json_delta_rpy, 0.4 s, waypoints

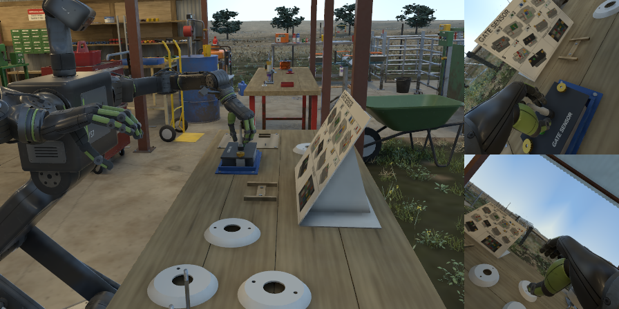R 329 -400 245, 67 19 -71, 69 19 70, 70, tips 15 5 125, 21 89 126, 4 89 125, -12 90 122, -27 91 108. L 481 274 85, 0 -1 -100, -87 49 0, 28, tips 15 -25 124, 24 -69 126, 7 -69 126, -10 -40 66, -22 -39 59. Base. Camera 640 -1142 460, -13 95 -29, 99 12 -3

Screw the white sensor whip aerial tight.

{"right": {"position": {"x": 0.4, "y": -0.6, "z": -0.3}, "rotation": {"roll": 0.1, "pitch": -0.1, "yaw": 0.0}, "thumb": {"thumb_x": 0.2, "thumb_y": 0.2, "thumb_z": -0.4}, "index": {"index_x": -0.1, "index_y": 0.3, "index_z": -0.1}, "middle": {"middle_x": 0.0, "middle_y": -0.2, "middle_z": 0.0}, "ring": {"ring_x": 0.0, "ring_y": -0.2, "ring_z": 0.0}, "little": {"little_x": -0.1, "little_y": 0.4, "little_z": 0.1}}, "left": {"position": {"x": -1.4, "y": 4.5, "z": 73.0}, "grip": 0.52, "thumb": {"thumb_x": 0.0, "thumb_y": 11.0, "thumb_z": 0.0}, "index": {"index_x": -1.0, "index_y": -11.0, "index_z": 0.0}, "middle": {"middle_x": 0.0, "middle_y": -11.0, "middle_z": 0.0}, "ring": {"ring_x": 0.0, "ring_y": 0.0, "ring_z": -0.2}, "little": {"little_x": 0.2, "little_y": 0.0, "little_z": 0.1}}, "base": {"forward": 0.0, "left": -0.1, "turn_left": 0.0}}
